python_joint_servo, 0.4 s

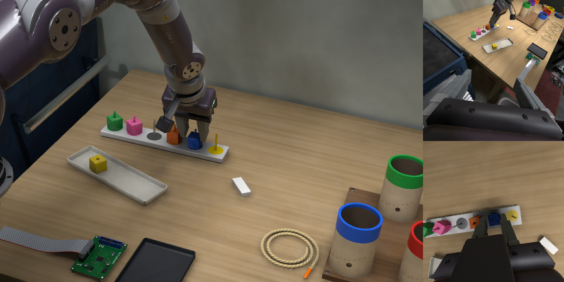R joints 21 69 -1 78 30 12 -44, 608 -377 52, 41 -5 -91, -11 -99 0, 31. L joints 5 6 58 109 104 52 9, 373 47 176, 32 -73 -60, -91 -42 2, 94. Torso joints 798. Camera -555 -598 782, 83 13 -54, 19 -98 6
right.servo_j([0.370, 1.208, -0.011, 1.354, 0.527, 0.206, -0.760])
right.gripper.move(0.031)
left.servo_j([0.092, 0.113, 1.014, 1.905, 1.813, 0.900, 0.161])
left.gripper.move(0.094)
torso.move(0.798)

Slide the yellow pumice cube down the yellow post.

right.servo_j([0.369, 0.978, 0.184, 1.451, 0.904, 0.240, -1.340])
right.gripper.move(0.037)
left.servo_j([0.093, 0.114, 1.014, 1.905, 1.812, 0.900, 0.161])
